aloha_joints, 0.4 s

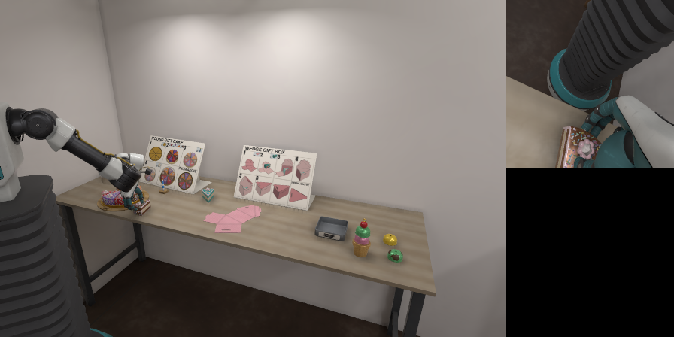R joints -6 45 97 61 -98 -118, 287 -447 52, 16 -26 -95, -53 79 -30, 34, tips 14 21 124, 24 70 126, 6 70 125, -10 40 63, -21 40 57. Torso joints 460. Base. Camera -1241 -448 789, 86 -35 -36, -38 -92 -1
[-0.105, 0.781, 1.694, 1.068, -1.718, -2.052, 0.35, 0.014, 0.021, 0.124, 0.024, 0.070, 0.126, 0.006, 0.070, 0.125, -0.010, 0.040, 0.063, -0.021, 0.040, 0.057, 0.460, 0.000, 0.000, 0.000]

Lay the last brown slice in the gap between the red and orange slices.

[-0.104, 0.792, 1.698, 1.087, -1.724, -2.045, 0.19, 0.016, 0.042, 0.120, 0.022, 0.058, 0.123, 0.006, 0.060, 0.122, -0.010, 0.040, 0.059, -0.021, 0.040, 0.054, 0.460, 0.000, 0.000, 0.000]
